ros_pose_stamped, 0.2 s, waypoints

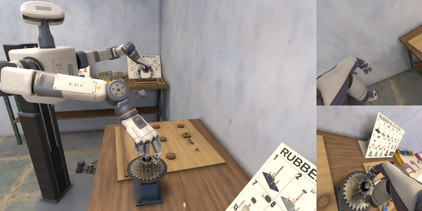R 674 -378 154, 0 2 -100, 90 -43 -1, 47, tips 15 16 124, 23 78 125, 6 78 125, -10 41 65, -22 39 59. L 467 361 237, 1 -1 -100, -86 -50 -1, 55, tips 15 -12 124, 24 -82 125, 7 -82 125, -10 -40 66, -21 -39 59. Base. Camera 814 -871 526, -19 91 -36, 98 20 0
right_pose: {position: {x: 0.6745, y: -0.3779, z: 0.1545}, orientation: {x: -0.845, y: -0.535, z: -0.007, w: 0.007}}
right_gripper: {position: 0.0474}
right_thumb: {thumb_x: 0.0151, thumb_y: 0.0157, thumb_z: 0.1240}
right_index: {index_x: 0.0235, index_y: 0.0781, index_z: 0.1250}
right_middle: {middle_x: 0.0063, middle_y: 0.0781, middle_z: 0.1250}
right_ring: {ring_x: -0.0098, ring_y: 0.0412, ring_z: 0.0648}
right_little: {little_x: -0.0218, little_y: 0.0392, little_z: 0.0592}
left_pose: {position: {x: 0.4667, y: 0.3613, z: 0.2368}, orientation: {x: 0.867, y: -0.499, z: 0.007, w: 0.001}}
left_gripper: {position: 0.0550}
left_thumb: {thumb_x: 0.0150, thumb_y: -0.0118, thumb_z: 0.1242}
left_index: {index_x: 0.0238, index_y: -0.0819, index_z: 0.1254}
left_middle: {middle_x: 0.0066, middle_y: -0.0817, middle_z: 0.1255}
left_ring: {ring_x: -0.0098, ring_y: -0.0400, ring_z: 0.0660}
left_little: {little_x: -0.0212, little_y: -0.0393, little_z: 0.0592}
base: {forward: 0.0000, left: 0.0000, turn_left: 0.000}

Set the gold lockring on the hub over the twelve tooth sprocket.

right_pose: {position: {x: 0.6745, y: -0.3779, z: 0.1749}, orientation: {x: -0.845, y: -0.535, z: -0.007, w: 0.008}}
right_gripper: {position: 0.0473}
right_thumb: {thumb_x: 0.0152, thumb_y: 0.0158, thumb_z: 0.1241}
right_index: {index_x: 0.0236, index_y: 0.0774, index_z: 0.1250}
right_middle: {middle_x: 0.0063, middle_y: 0.0788, middle_z: 0.1250}
right_ring: {ring_x: -0.0098, ring_y: 0.0402, ring_z: 0.0657}
right_little: {little_x: -0.0216, little_y: 0.0392, little_z: 0.0594}
left_pose: {position: {x: 0.4666, y: 0.3614, z: 0.2368}, orientation: {x: 0.867, y: -0.499, z: 0.007, w: 0.001}}
left_gripper: {position: 0.0557}
left_thumb: {thumb_x: 0.0151, thumb_y: -0.0118, thumb_z: 0.1242}
left_index: {index_x: 0.0237, index_y: -0.0821, index_z: 0.1254}
left_middle: {middle_x: 0.0066, middle_y: -0.0819, middle_z: 0.1255}
left_ring: {ring_x: -0.0099, ring_y: -0.0402, ring_z: 0.0656}
left_little: {little_x: -0.0213, little_y: -0.0398, little_z: 0.0588}
base: {forward: 0.0001, left: -0.0001, turn_left: 0.000}
